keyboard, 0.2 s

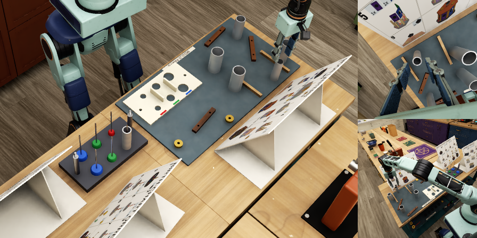R 468 1397 1301, 0 100 1, -85 1 -52, 43. Base. Camera 1539, 7 81 58, 100 -9 0

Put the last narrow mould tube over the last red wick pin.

> d1 f24
